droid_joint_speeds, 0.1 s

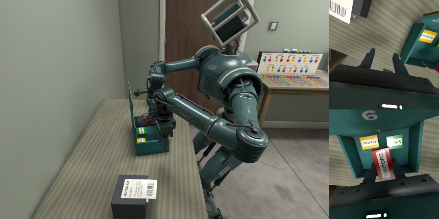R joints 80 0 -80 90 73 -99 75, 407 94 119, 13 3 -99, 23 -97 0, 41. L joints 71 73 -64 122 89 -99 56, 371 316 138, 0 0 -100, 14 -99 0, 50. Torso joints 349. Base. Camera 431 915 635, -9 -87 -49, -100 9 2

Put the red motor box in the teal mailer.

[-0.23, -0.54, -0.23, -0.58, -0.28, 0.22, 0.24, 0.65, 0.00, -0.01, 0.00, 0.01, 0.00, -0.01, 0.01, 0.54, 0.000, 0.000, 0.000, 0.00]
